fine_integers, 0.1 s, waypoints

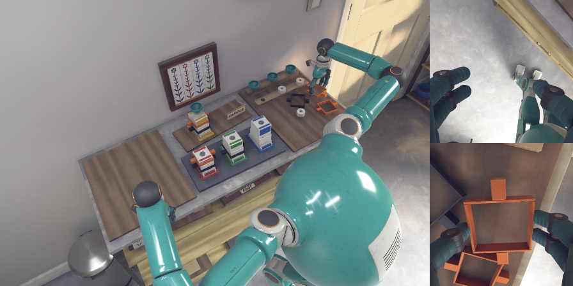R 345 -582 51, 0 0 -100, -11 -99 0, 66, tips 0 -43 145, 12 41 147, -12 41 147. L 338 416 181, 0 0 -100, 28 -96 0, 70, tips 0 45 145, 12 -43 147, -12 -43 147. Base. Camera -110 589 1117, 46 -45 -77, -76 -64 -8
34516,-58174,5123,31334,-1804,-69,6638,0,-4271,14543,1151,4079,14664,-1152,4074,14659,33844,41584,18092,-31069,-4512,-41,7039,0,4467,14501,1151,-4287,14678,-1152,-4276,14655,0,0,0

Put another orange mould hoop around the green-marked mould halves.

35007,-55563,7723,31267,-1864,-16,5164,0,-1650,14063,1151,2081,14366,-1151,1978,14362,33829,41602,18109,-31055,-4647,-61,7150,0,4560,14504,1152,-4293,14679,-1151,-4312,14656,-24,35,5
